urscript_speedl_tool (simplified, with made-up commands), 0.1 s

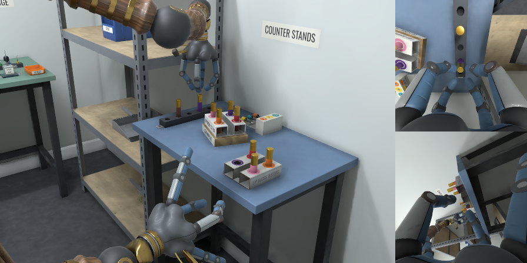R 31 548 788, 67 -1 74, -69 37 62, 40, tips 0 -30 179, 146 0 158, 0 30 179, -146 0 157. L 9 440 1429, 0 100 0, -99 0 15, 36, tips 0 27 179, 27 0 178, 0 -28 179, -27 0 179. Base. Camera 1366, 0 40 91, 100 0 0

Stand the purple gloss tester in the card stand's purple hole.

right: speedl(in_tool([0.000, 0.000, 0.000, 0.00, 0.00, 0.00]), a=5)
right: rq_move(203)
right: set_thumb([0.000, 0.000, 0.000])
right: set_index([0.000, 0.000, 0.000])
right: set_middle([0.000, 0.000, 0.000])
right: set_ring([0.000, 0.000, 0.000])
left: speedl(in_tool([0.007, -0.007, 0.090, 0.00, 0.00, -0.04]), a=5)
left: rq_move(216)
left: set_thumb([0.000, -0.026, 0.000])
left: set_index([-0.021, 0.000, 0.000])
left: set_middle([0.000, 0.026, 0.000])
left: set_ring([0.026, 0.000, 0.000])
set_base([0.000, 0.000, 0.00])
